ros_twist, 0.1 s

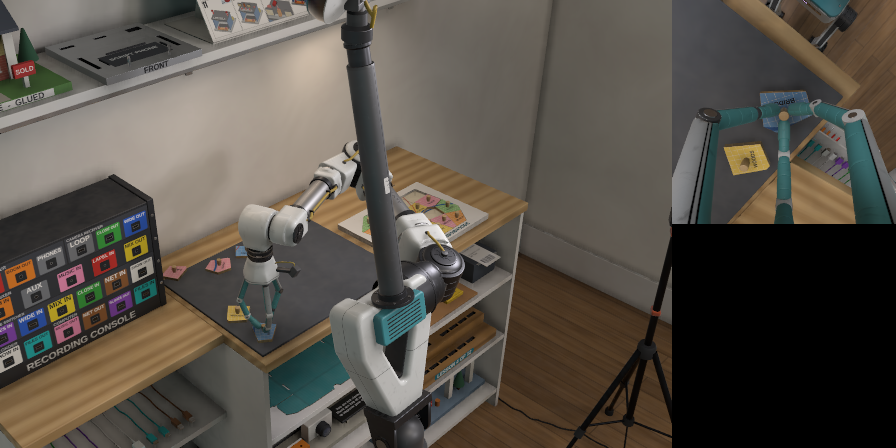R 406 45 34, 0 0 -100, -7 100 0, 12, tips 0 -12 199, 10 6 199, -11 6 199. Base. Camera -839 1088 1332, 59 -61 -53, -72 -69 0

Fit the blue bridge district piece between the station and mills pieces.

twist: {linear: {x: 0.000, y: 0.000, z: 0.000}, angular: {x: 0.00, y: 0.00, z: 0.00}}
gripper: {position: 0.000}
thumb: {thumb_x: 0.000, thumb_y: 0.000, thumb_z: 0.000}
index: {index_x: -0.014, index_y: 0.006, index_z: -0.014}
middle: {middle_x: 0.007, middle_y: -0.002, middle_z: -0.014}
cmd_vel: {linear: {x: 0.000, y: 0.000}, angular: {z: 0.00}}
